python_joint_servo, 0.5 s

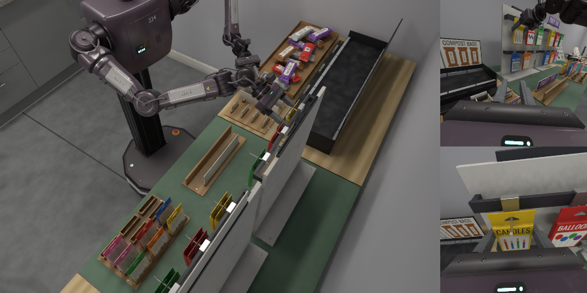R joints 61 -7 -51 63 2 -58 -136, 755 121 330, 89 17 -43, 18 -98 0, 76. L joints -18 95 -51 114 59 17 -110, 434 326 179, 86 -50 -6, -50 -87 0, 26. Torso joints 756. Base. Camera 1084 -567 1153, -41 42 -81, 72 69 0
right.servo_j([1.062, -0.116, -0.888, 1.095, 0.035, -1.013, -2.369])
right.gripper.move(0.076)
left.servo_j([-0.320, 1.660, -0.888, 1.998, 1.026, 0.303, -1.927])
left.gripper.move(0.026)
torso.move(0.756)
base.move(0.000, 0.000, 0.000)

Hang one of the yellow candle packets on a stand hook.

right.servo_j([1.058, -0.111, -0.890, 1.103, 0.038, -1.011, -2.367])
right.gripper.move(0.092)
